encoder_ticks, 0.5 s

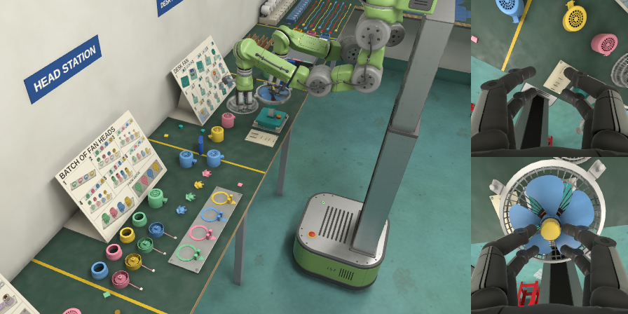R joints -24 -17 65 59 132 135 -108, 450 -20 188, 0 4 -100, -13 -99 -4, 34, tips 19 -25 146, 18 25 147, -18 25 146, -18 -25 147. L joints 2 -6 63 52 125 142 -117, 526 215 219, 0 0 -100, 50 -87 0, 39, tips 18 28 146, 18 -27 147, -18 -28 146, -18 28 147. Torso joints 824. Base. Camera 3 1636 1197, 28 -72 -64, -92 -38 3
1770,1860,2789,2714,3551,3580,824,34,19,-25,146,18,25,147,-18,25,146,-18,-25,147,2074,1985,2766,2642,3470,3658,714,39,18,28,146,18,-27,147,-18,-28,146,-18,28,147,824,0,0,2048

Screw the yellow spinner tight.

1792,1836,2883,2604,3567,3554,272,34,19,-25,147,18,25,147,-18,25,146,-18,-24,146,2073,1984,2766,2642,3470,3658,714,39,18,27,147,18,-27,147,-18,-28,146,-18,28,146,824,0,0,2048
